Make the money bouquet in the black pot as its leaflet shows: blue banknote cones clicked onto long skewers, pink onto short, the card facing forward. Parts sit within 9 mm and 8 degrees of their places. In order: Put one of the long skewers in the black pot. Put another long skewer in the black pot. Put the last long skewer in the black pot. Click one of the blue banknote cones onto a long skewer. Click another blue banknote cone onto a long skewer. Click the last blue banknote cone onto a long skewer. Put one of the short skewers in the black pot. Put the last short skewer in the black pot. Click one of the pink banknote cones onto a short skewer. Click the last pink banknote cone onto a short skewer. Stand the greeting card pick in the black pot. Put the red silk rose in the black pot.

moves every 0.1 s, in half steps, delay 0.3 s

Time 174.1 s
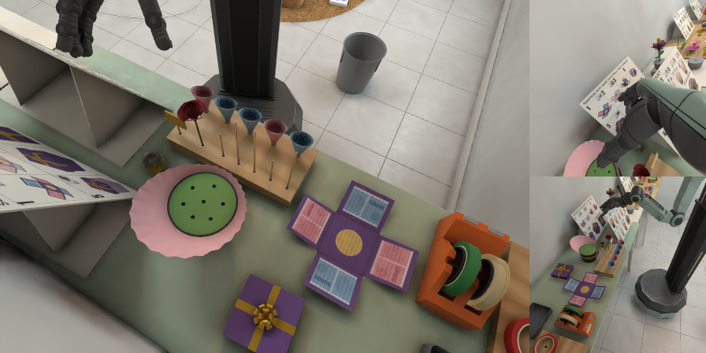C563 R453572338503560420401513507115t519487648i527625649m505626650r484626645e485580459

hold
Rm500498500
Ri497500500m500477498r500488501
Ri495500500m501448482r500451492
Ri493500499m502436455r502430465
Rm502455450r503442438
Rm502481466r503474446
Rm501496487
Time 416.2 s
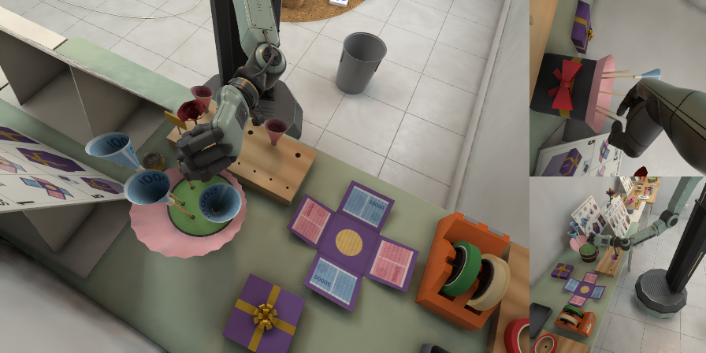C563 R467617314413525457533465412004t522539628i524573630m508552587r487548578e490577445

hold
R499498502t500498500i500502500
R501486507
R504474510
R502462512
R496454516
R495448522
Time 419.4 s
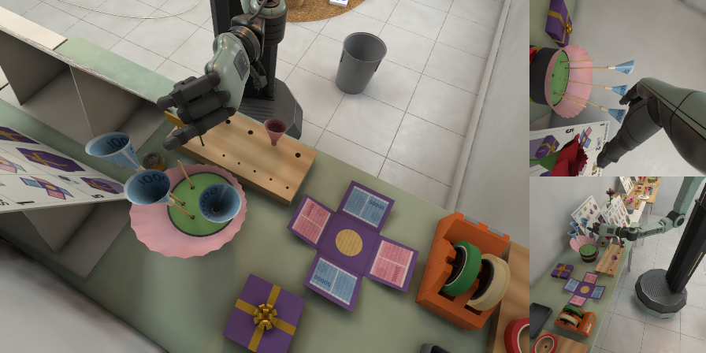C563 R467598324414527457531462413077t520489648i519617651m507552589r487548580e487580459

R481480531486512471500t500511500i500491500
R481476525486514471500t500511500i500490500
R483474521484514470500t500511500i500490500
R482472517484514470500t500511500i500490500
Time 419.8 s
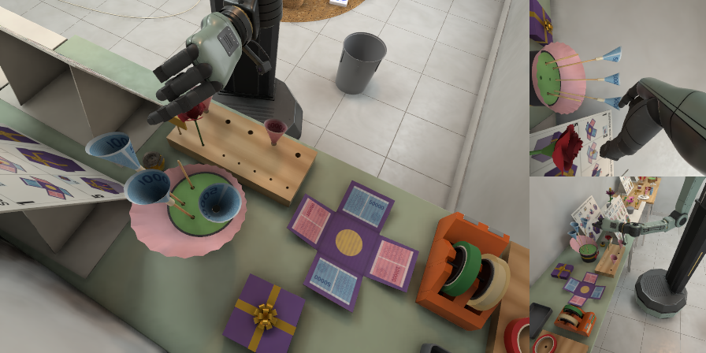C563 R464595331418541460516449415059t520502649i520608650m507552589r487548580e486580465

R484468513485514472500t500510500i500490500
R484466507485516472500t500510500i500489500
R487464501486516471500t500509500i500493500
R486460497485516472500t500509500i500494500
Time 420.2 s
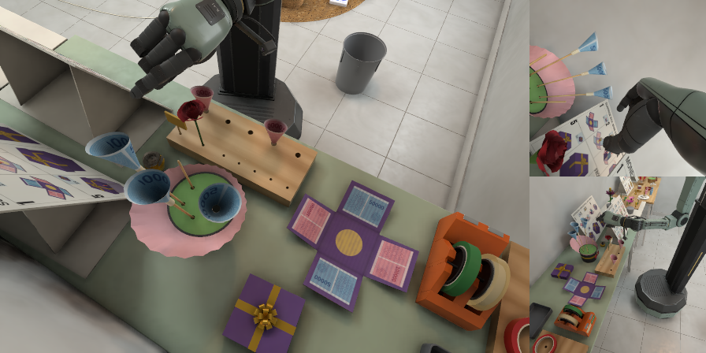C563 R460590336426555463494439421039t520516649i520594650m507552589r487548580e485580467

R486458492484516472500t500499500
R487456488484516472500t500503499i500491499m500500498r500500498
R490458487485516472500t500501500i500497500m501500500r500500501
R495460487485518472500t500501500i500498500m500500501r500500501
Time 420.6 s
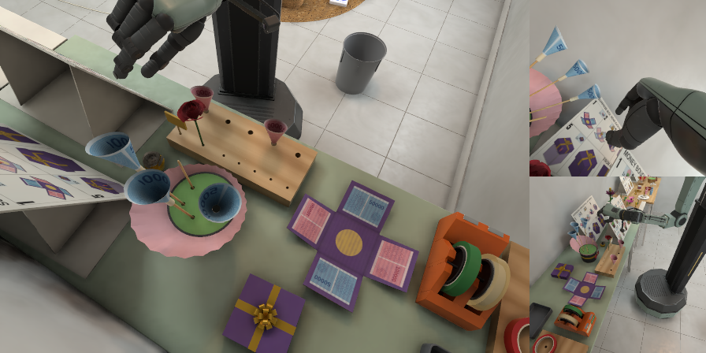C563 R457582336435567464470434431023t519527649i520586650m507552589r487548580e486580464

R496468490483518473500t500505499i500497499m500500499r500500499
R500476496483518473500t500503500i500501500m500500501r500500499
R503484503485520474500t500502500r500500501
R508492508484520476500r500500501
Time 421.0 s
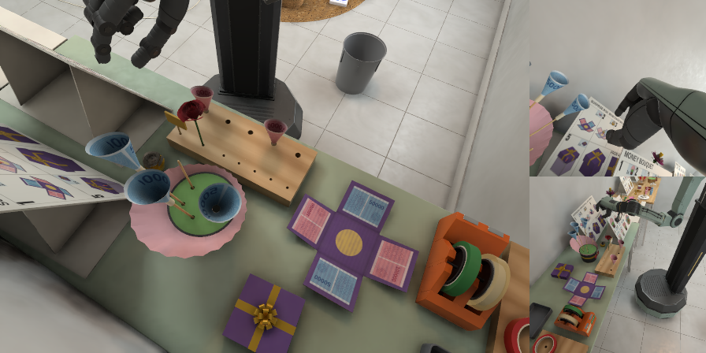C563 R456573333446576463448436444020t520527649i520581650m508552589r487548580e487579455

R513502512484520476500
R517514518484522476500
R521522524484522476500
R524534531484522476500
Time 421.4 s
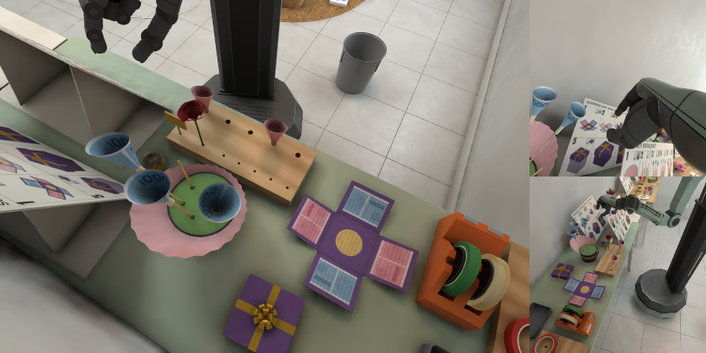C563 R457571334456580460429442461018t520530648i520582650m508552590r487548580e488578450

R528544537485524479500
R533554542485524479500
R537562546485524479500
R540568551485526479500
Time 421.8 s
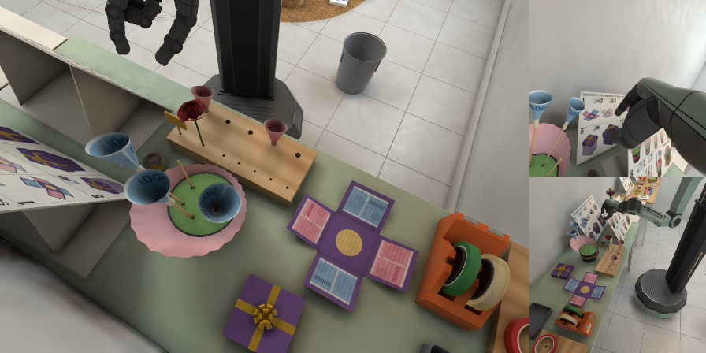C563 R462577340464582456414453482018t520530648i520582650m508552590r487548580e489579451

R538572555486526481500
R535574558486526481500
R532574559486528481500
R529574562486528481500
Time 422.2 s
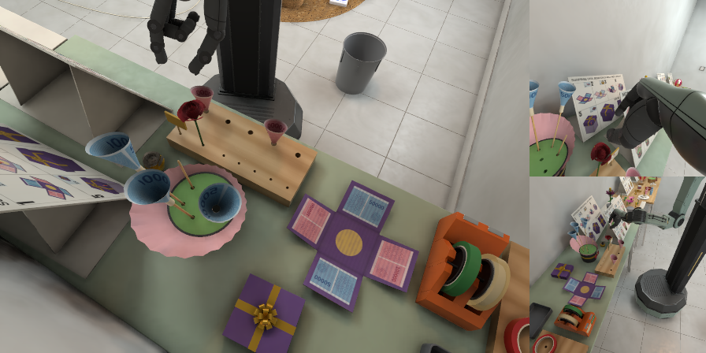C563 R471591350468581451406466505018t520530648i520582650m508552590r487548580e489580457

R526576563485528483500
R521576565487528484500
R518574566487528484500
R515570564489528485500
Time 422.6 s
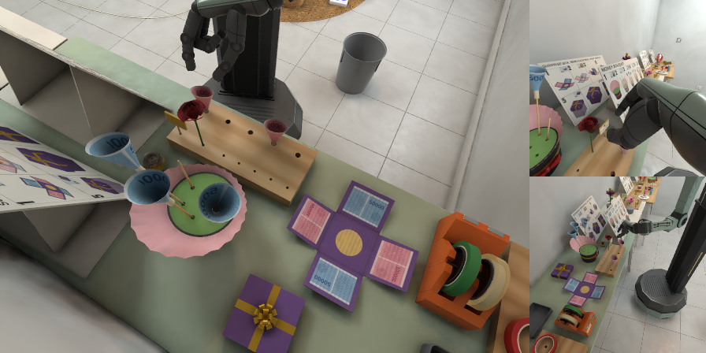C563 R478607363468579448406481528018t520530648i520582650m508552590r487548580e488580464

R511562557490526487500
R508550544493520491500
R503536534496514494500
R501518518
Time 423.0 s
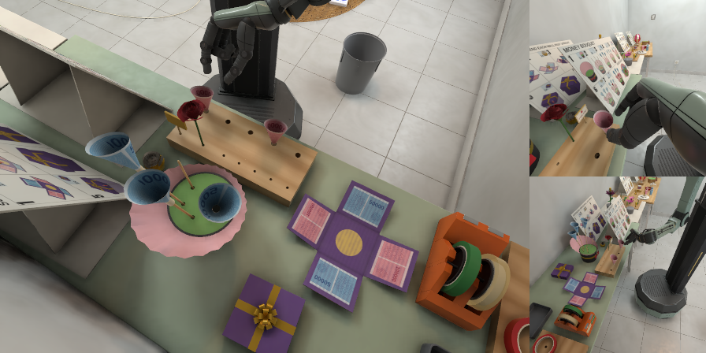C563 R481622377465577446413495549018t520530648i520582650m508552590r487548580e485580469

R500506504
R501500498501500498500
R501500498
R499502497
